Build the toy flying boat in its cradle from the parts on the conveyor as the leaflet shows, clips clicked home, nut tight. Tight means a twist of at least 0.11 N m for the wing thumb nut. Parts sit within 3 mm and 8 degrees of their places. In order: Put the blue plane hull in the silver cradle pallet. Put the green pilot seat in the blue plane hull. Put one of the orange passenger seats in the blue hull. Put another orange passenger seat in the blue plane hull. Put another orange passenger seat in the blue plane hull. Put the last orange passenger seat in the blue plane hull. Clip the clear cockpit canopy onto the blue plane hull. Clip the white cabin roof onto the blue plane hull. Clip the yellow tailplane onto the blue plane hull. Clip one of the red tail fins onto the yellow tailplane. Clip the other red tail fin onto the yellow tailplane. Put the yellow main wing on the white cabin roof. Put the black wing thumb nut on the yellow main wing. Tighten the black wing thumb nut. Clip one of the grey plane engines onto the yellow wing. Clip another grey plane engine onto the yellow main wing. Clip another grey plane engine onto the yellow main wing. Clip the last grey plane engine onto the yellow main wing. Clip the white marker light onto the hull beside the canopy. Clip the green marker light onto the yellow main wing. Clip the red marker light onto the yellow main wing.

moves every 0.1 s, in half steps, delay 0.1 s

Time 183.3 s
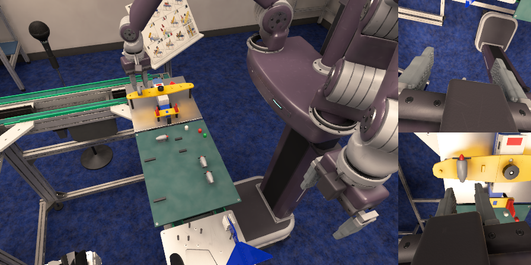C549 R445656445499600500586501550032e493549450 L560614305500600501469500595094e582513353

R521496461500462500500
R523498462498464499500
R523500462498464499500
R523498462498462499500
R523498462500462500500
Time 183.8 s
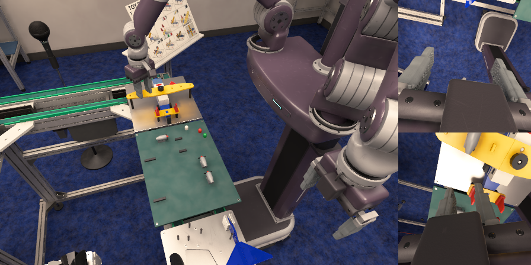C549 R450656434500600500565501576032e496547444 L560614305500600501469500595094e582513353

R523498462500464500500
R521498461498464499500
R521498461499462497500
R523498462501462498500
R523498462500462500500
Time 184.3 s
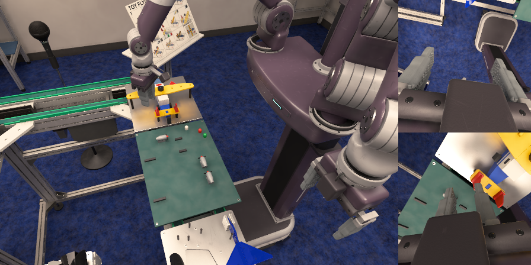C549 R456656424500600500535500594032e499546438 L560614305500600501469500595094e582513353

R522500464498464499500
R522500464498464499500
R523502462498462499500
R523504462500462500500
R522510464500464500500
